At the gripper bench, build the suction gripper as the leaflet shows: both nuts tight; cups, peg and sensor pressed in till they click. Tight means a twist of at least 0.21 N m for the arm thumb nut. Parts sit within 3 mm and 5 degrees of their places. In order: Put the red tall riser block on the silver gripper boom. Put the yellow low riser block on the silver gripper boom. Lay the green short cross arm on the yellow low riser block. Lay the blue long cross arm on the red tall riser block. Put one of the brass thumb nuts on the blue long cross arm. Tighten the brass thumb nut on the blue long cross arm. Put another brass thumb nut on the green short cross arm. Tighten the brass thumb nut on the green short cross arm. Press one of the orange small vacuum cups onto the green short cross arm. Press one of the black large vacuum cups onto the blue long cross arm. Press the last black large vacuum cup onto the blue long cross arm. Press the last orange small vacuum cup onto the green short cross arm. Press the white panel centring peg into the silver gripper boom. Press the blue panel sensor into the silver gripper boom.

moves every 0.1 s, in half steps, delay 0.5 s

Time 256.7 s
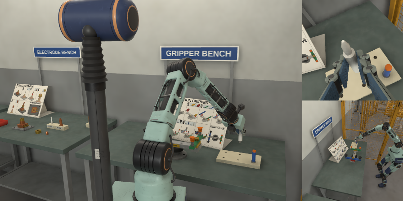C515 R619637593545564562581500441018e531539511

R398488513498492501500
R395496518498494501500
R397502522499494503500
R399506528500494500500
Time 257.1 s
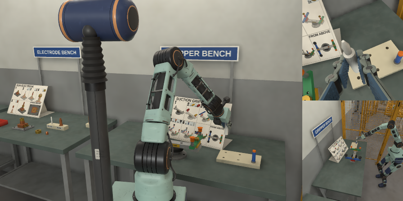C515 R598627593543564564583500444018e518527503

R400510531500494500500
R403516539500494500500
R408520543500494500500
R414524549500494500500
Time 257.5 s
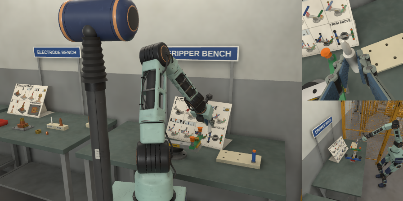C515 R576624597539564565586500448018e505523498

R418528554500494500500
R420534558500494500500
R425536560500494500500e452544536
R435532554
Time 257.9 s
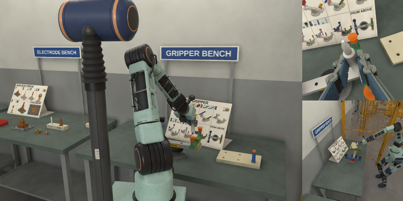C515 R555626604536564567588500453018e491525500

R451524543503496501500
R467516530
R480510519500498500500
R490510508
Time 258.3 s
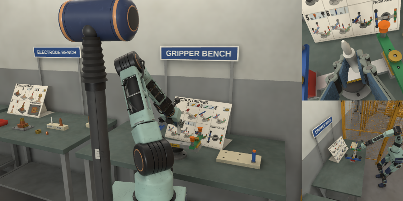C515 R537633617534565568590500456018e480532507

R498512501
R500514500
R500512500
R500506500
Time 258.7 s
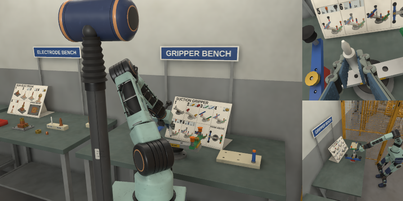C515 R527638626532564570591500458018e474539513

hold
hold
hold
R497506499
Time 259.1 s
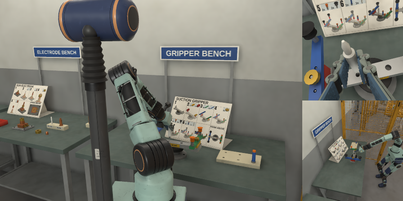C515 R526641626532565570591500459018e472542514

R494510496
R492512497501500497500
R492512497
R495512498
R499514498
R502516499
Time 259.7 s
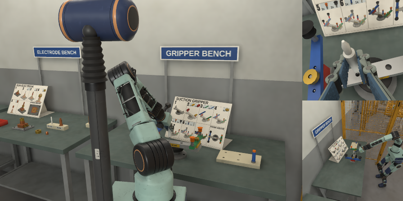C515 R526641626532564570591500459018e471543515

R500516500
hold
hold
hold
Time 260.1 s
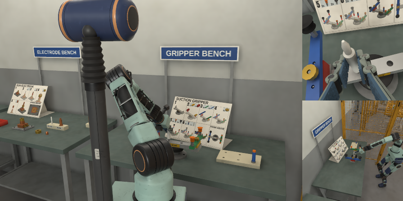C515 R524645626532564570591499459018e467546515

R500510500
R500516500
R500522500e480526508
R503530501e476532510
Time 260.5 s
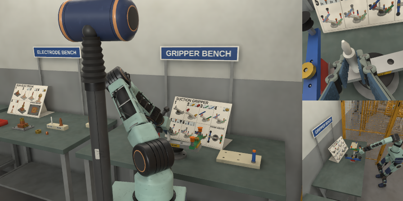C515 R524647626532564570591499459018e465548516

R501534502e481530512
R501530502e487524510
Re492518507
hold
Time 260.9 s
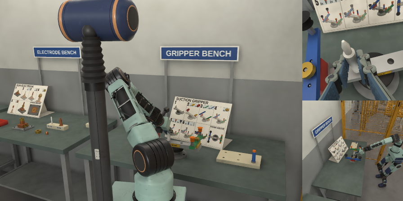C515 R524647625532563570591500459018e465549517

R503522501
R503512501
R503502501
R502494499
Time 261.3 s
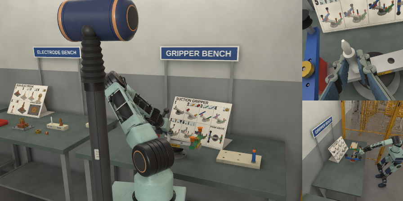C515 R524648625532563571591500459018e461552517

R502492499
hold
hold
R502492499502500499518
